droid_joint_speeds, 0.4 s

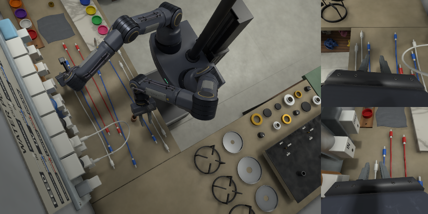R joints -22 71 -17 46 -44 79 109, 661 -185 932, 10 -64 -77, -99 -15 0, 29. L joints 9 39 38 112 -74 92 150, 422 237 970, 8 64 -76, 99 -12 0, 30. Torso joints 522. Base. Camera 663 385 2087, -29 -16 -94, -86 48 18

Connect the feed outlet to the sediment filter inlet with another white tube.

[0.05, 0.16, -0.02, 0.01, 0.01, -0.12, 0.12, 0.74, 0.00, 0.00, 0.00, 0.00, 0.00, 0.00, 0.00, 0.73, 0.000, 0.000, 0.000, 0.000]
